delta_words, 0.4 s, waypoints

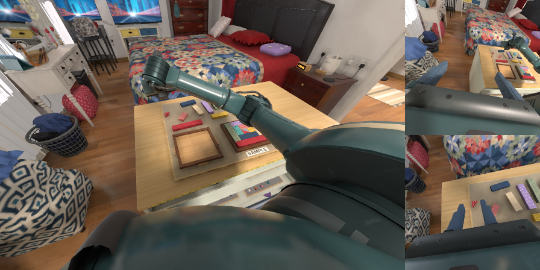R -169 284 519, -22 68 70, 93 -6 35, 36. L -352 50 -60, -17 45 88, 98 1 19, 110. Base. Head -30 46. Camera 1259, 0 72 70, 100 0 0

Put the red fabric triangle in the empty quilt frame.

R left 20 down 59 away 39 tipnear 3 cw 25 tipleft 1 L right 0 B500500500 E500500
